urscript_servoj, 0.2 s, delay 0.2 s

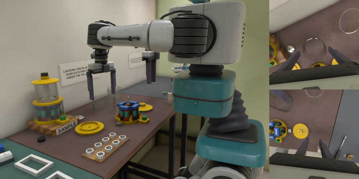R joints 115 59 -114 124 -81 82 -119, 371 -249 138, 0 0 -100, -1 -100 0, 47. L joints 92 -5 -100 49 -82 84 -141, 549 -37 91, 0 0 -100, -26 -97 0, 128. Torso joints 307. Base. Camera -83 740 367, 48 -84 -25, -87 -49 -2
servoj([2.0021, 1.0375, -1.9817, 2.1588, -1.4065, 1.4285, -2.0704]) # right
rq_move(162) # right
servoj([1.6056, -0.0948, -1.7390, 0.8594, -1.4365, 1.4646, -2.4588]) # left
rq_move(1) # left
set_torso([0.307])
set_base([0.000, 0.000, 0.0000])

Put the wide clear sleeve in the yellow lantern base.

servoj([2.0025, 1.0381, -1.9816, 2.1598, -1.4065, 1.4288, -2.0702]) # right
servoj([1.5691, -0.1021, -1.7549, 0.8461, -1.4538, 1.4321, -2.4630]) # left
set_base([0.000, 0.000, -0.0002])
